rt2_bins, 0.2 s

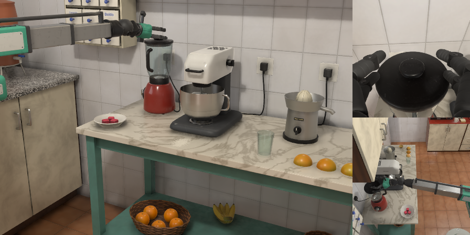R 252 1035 403, 3 98 -21, 100 -4 0, 75, tips 19 -45 147, 18 45 147, -18 61 145, -18 -61 145. Camera 1345 -744 658, -46 83 -31, 88 48 0

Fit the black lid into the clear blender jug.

0 127 93 132 132 128 128 103 128 128 128 128 128 128 128 128 128 128 128 128
